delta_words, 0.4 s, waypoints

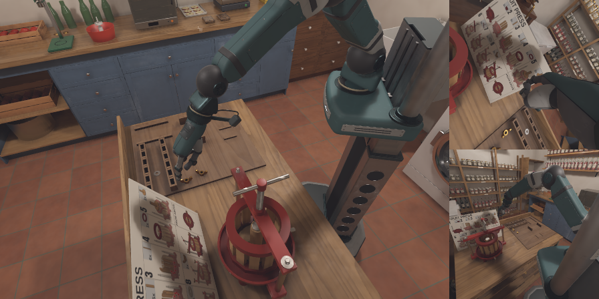R -113 528 474, 2 98 18, -75 14 -65, 0, tips 33 78 94, 29 110 122, 5 40 64. Base. Camera 774, -3 71 70, 100 5 0

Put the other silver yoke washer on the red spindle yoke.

R left 90 down 77 away 116 tipaway 8 ccw 1 tipright 1t500500500i500500500m500500500 B500500500
